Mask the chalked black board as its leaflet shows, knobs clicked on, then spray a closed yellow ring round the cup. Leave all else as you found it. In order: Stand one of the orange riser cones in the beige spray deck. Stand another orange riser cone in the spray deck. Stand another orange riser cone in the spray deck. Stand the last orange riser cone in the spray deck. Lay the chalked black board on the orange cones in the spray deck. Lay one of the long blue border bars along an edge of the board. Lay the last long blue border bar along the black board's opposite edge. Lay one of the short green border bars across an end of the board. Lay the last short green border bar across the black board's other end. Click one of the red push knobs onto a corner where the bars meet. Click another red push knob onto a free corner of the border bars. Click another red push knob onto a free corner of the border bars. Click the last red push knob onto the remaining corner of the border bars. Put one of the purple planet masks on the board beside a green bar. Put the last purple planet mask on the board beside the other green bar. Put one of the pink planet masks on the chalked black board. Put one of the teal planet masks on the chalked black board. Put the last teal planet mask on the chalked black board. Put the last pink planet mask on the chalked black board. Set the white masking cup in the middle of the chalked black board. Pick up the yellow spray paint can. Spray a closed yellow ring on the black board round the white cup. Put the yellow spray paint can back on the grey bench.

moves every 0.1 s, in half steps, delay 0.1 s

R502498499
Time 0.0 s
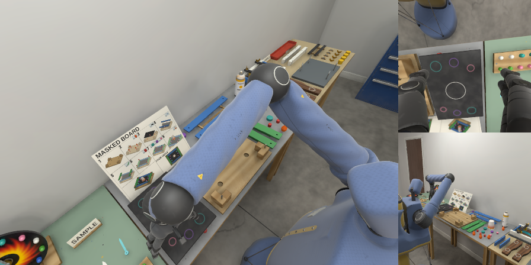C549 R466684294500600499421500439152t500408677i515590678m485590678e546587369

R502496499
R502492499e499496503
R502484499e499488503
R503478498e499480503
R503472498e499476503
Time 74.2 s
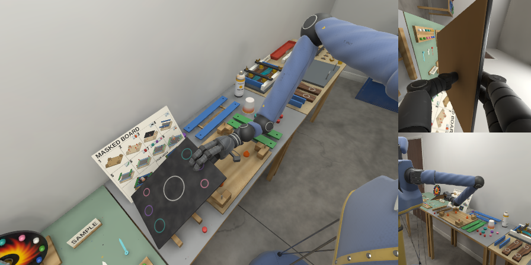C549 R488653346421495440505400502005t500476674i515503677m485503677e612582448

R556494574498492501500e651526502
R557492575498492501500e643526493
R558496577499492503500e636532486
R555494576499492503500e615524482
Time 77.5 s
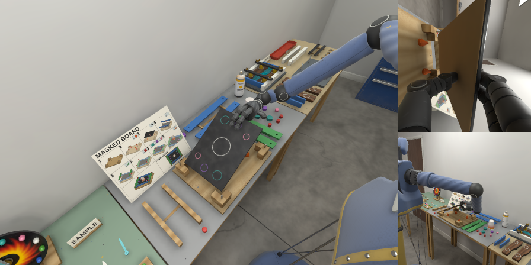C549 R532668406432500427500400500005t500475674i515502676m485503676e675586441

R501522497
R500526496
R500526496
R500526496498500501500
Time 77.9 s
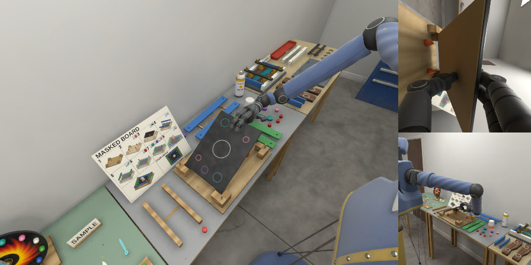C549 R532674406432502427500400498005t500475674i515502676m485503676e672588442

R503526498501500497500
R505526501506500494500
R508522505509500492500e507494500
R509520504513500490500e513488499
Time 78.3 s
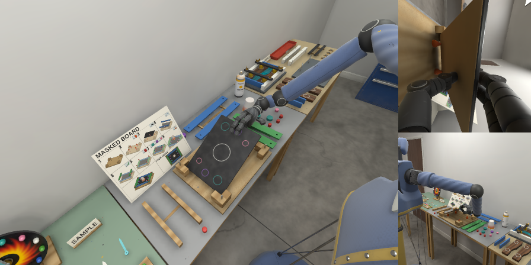C549 R533681407432506427496400496004t500475674i515502676m485502676e670589442

R510522505513500487500e511490498
R509524506513500487500e512496497
R507528508513500487500t500524492i500474481m500474481
R510536505513500487500
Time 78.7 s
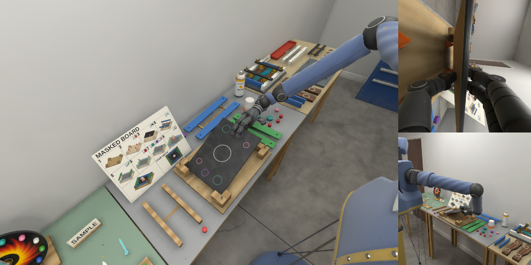C549 R534687408433519428487402486003t500473675i515499674m485499674e673587442

R508540505514500489500
R508542505513500487500
R507538503512500488500
R507530503511500491500t500527489i500478484m500478484
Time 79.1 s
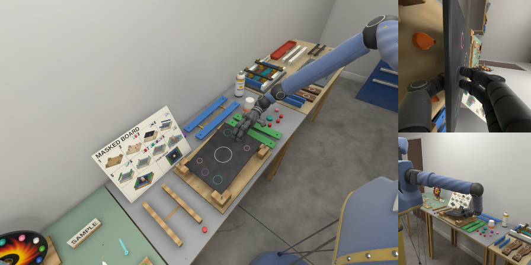C549 R536697410435532431478405476003t500471676i515497672m485497672e672586442

R505516501508500493500
hold
Rt500530489i500480486m500480486
hold
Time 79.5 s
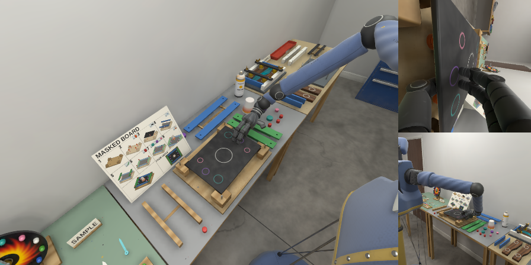C549 R537702411437538432474408472003t500470677i515496671m485496671e670586443

hold
R497500495
R494502494
R496506493t500530488i500481487m500481487
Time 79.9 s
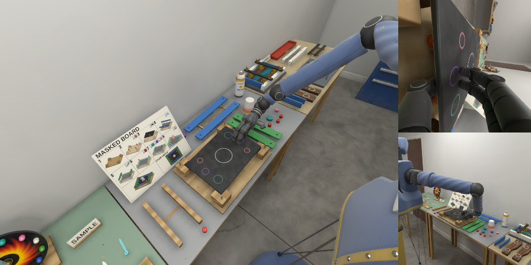C549 R536702410437538432475407472003t500470677i515496671m485496671e670586443

R500510496
R501512497503500498500
R501512497
R501508497
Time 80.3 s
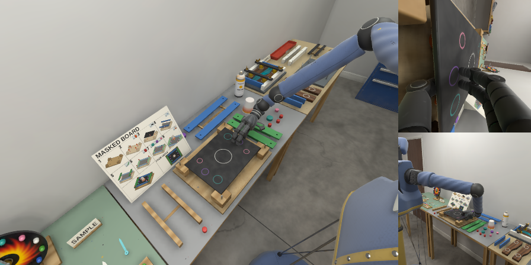C549 R536705410436537432476407473004t500470677i515496671m485496671e668588443

Ri500481488m500481488
hold
hold
R500502496509500492500t500516495i500490495m500490495
R497502495510500489500t500499500i500499500m500499500
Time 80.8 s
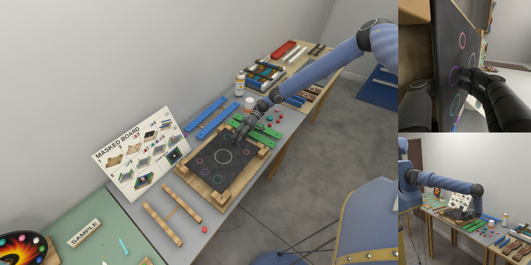C549 R536706410436536432476407473004t500470677i515496671m485496671e668589443

R497502495t500499500i500501500m500501500
R497502495508500493500t500498499i500503500m500503500
R503502501506500494500t500498499i500503500m500503500
R511502510504500495500t500493500i500515503m500515503
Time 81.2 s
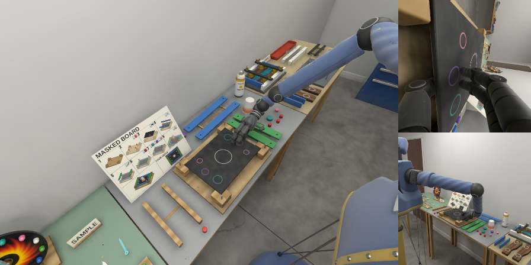C549 R536706410437540433473408470009t500467677i515499672m485499671e668587443

R523498523t500490500i500532505m500532505
R536494537t500494500i500535505m500534505
R547490547502500499500t500500499i500521503m500521503
R548488553t500505499i500507501m500507501
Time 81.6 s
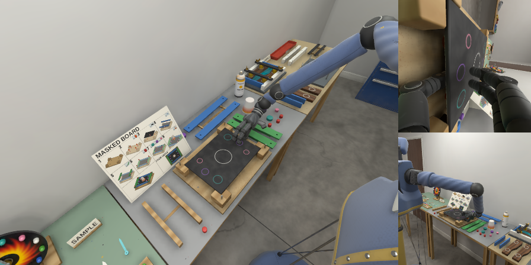C549 R541707416438542434471409469045t500458677i515526677m485526676e671586442

R539476556502498499500t500507500
R522466559504496500500
R508470556512486500500
R497480549519474500500m500500501e454490514
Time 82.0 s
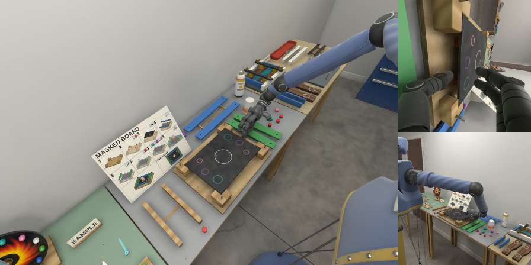C549 R549703428439544434471410467046t500465677i515533678m485533677e677583441

R494488544523470500500e440488520
R496492540526470501500e437482519
R498492539526470501500e436486518
R499492538525468499500e429490517
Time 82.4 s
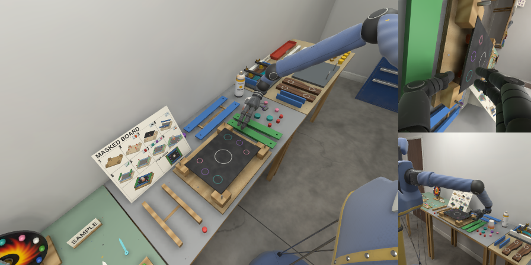C549 R549701439451554432480417449045t500466677i515533678m485533678e668580444

R498494536525468499500e424486518
R496494535525470499500e426480517
R493494535525470499500e427486511
R489494532525468499500e426490512
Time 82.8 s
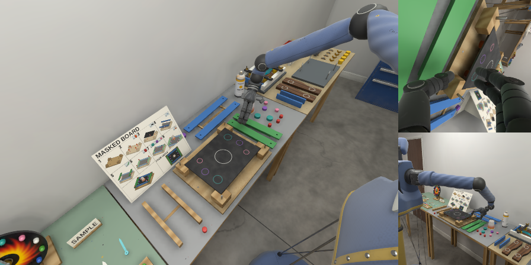C549 R549701448465566433494427431044t500466677i515533678m485533678e656576447

R487496529525468499500e427488511
R484494528526468501500e432490508
R482492525526470501500e437486508
R477496521527470498500e431484506
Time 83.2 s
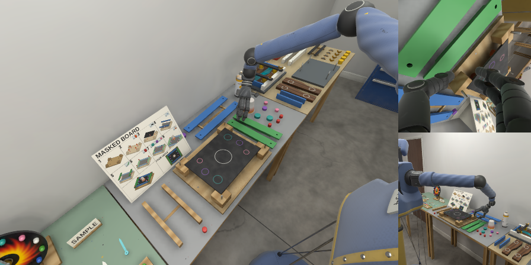C549 R547700456479577440511441420044t500466677i515533678m485533678e645574448

R476498519527470498500e439494507
R472494519526470501500e447494504
R468494517526470501500e442486500
R467496515525470499500
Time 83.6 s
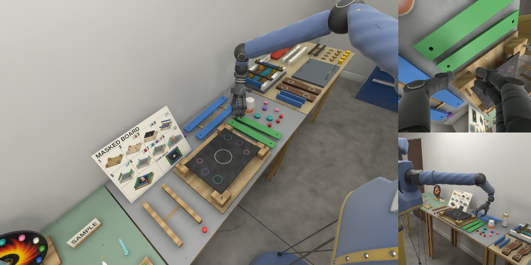C549 R543700461489586451527455415044t500466677i515533678m485533678e634571449

R463494513526472501500
R461494509526472501500
R462496507526470501500e458502500
R460494508524470502500e458510497
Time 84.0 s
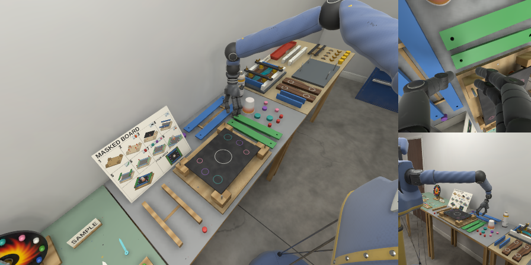C549 R536700465497594466546471416044t500466677i515533678m485533678e624566449

R461498509524472502500
R460498510526472501500
R461502512523474500500
R463508513519480500500
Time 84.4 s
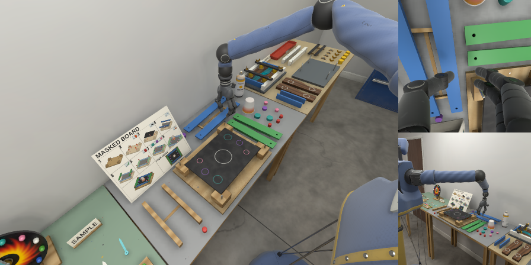C549 R526701468502599487566488426044t500466677i515533678m485533678e616566448

R472518515514486501500
R482520516508492502500
R492512510
R500502500
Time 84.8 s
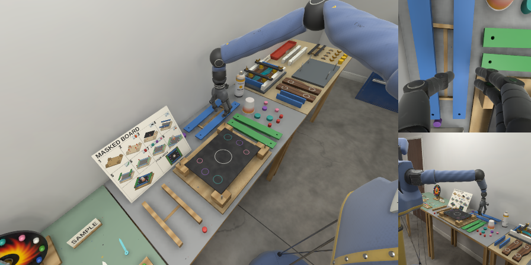C549 R519705473503600497574496433044t500466677i515533678m485533678e608566447

hold
hold
R499512494t500496500i500504501m500504500
R497530495t500492500i500508501m500507500
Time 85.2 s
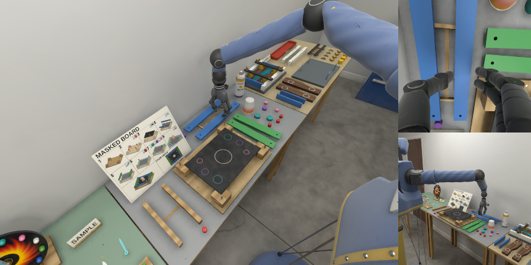C549 R519705473502600497574496433044t500466677i515533678m485533678e608567447

R497544495t500493500m500507500
R497546495
R501542495e477524497
R501528497
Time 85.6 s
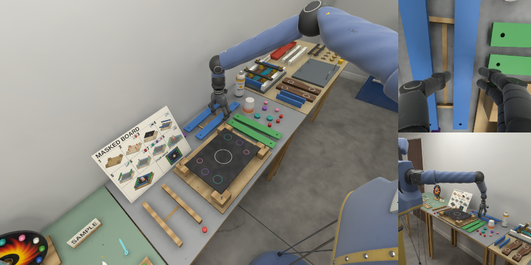C549 R518714472503600497574496433058t500459677i515540678m485539678e605572447

R501512497
hold
hold
hold
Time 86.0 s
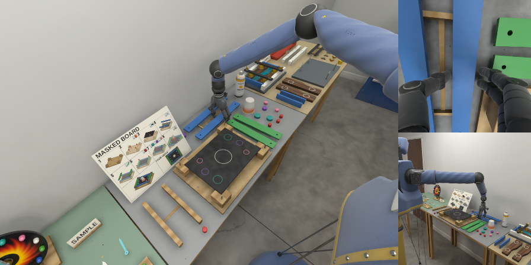C549 R518719472503600497574496433059t500459677i515540678m485540678e604573447

Rt500504500i500495500m500495500
Rt500505500i500494500
Rt500505500m500495500
Rt500505500i500494500m500494500
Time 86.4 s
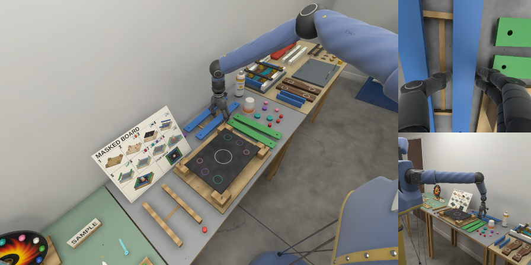C549 R518719472502600497574496433053t500461677i515537679m485537678e604573447

Rt500499500i500494500m500494500
Rt500499500i500499500m500494500
Rt500510498i500494498m500494498
Rt500521494i500488496m500489496
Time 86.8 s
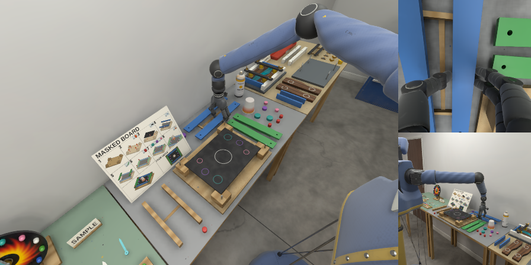C549 R518719472502600497574496433048t500462677i515532679m485532679e604573447

R501494497t500528491i500482494m500484494
R501476495i500481495m500482495
R500452493i500480494
R497428490
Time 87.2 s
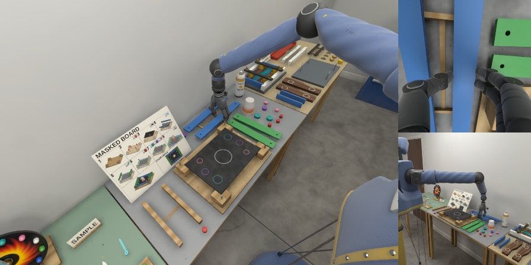C549 R518717472502600497574496433044t500466676i515532678m485532678e604573447

R494412483
R489402470
R482408455499500498500e498456497
R470432431498500497500
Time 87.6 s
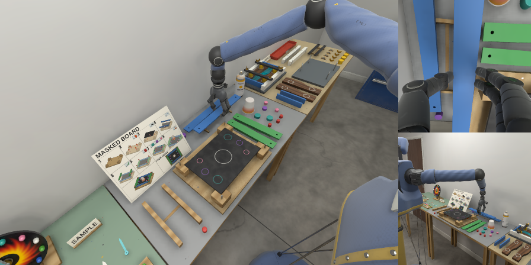C549 R516698468502600498574497433044t500466676i515532678m485532678e609564447

R462458411497500495500
R456482400495500496500
R455494399495502496500
R458498399e447504490
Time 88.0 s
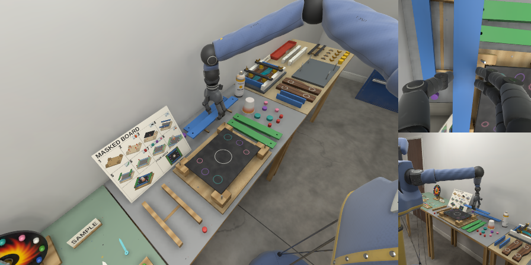C549 R508691449504600496574494433044t500466676i515532678m485532678e604559446

R459496397496500498500e443504487
R459494397495500496500e442504486
R459498401495500496500e439510483
R461500409496500498500e443510483
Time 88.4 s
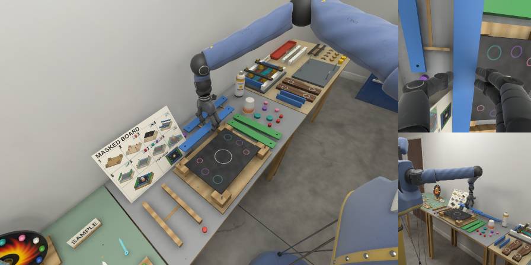C549 R500691430507600493573491433044t500466676i515532678m485532678e592560443

R468508424e451514485
R480518447497500499500e466522490
R490522471e481522495
R497516488e489514497
